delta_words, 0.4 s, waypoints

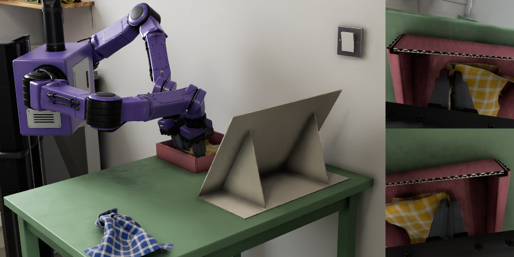R 4 658 1901, 9 97 24, -78 22 -59, 4. L -52 659 1976, 26 97 2, 78 -22 59, 10. Base. Camera 685, -1 28 96, 100 3 0

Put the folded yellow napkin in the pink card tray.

R left 2 down 4 near 2 tipaway 0 open 2 L left 1 down 3 near 2 tipaway 0 close 5 B500500500
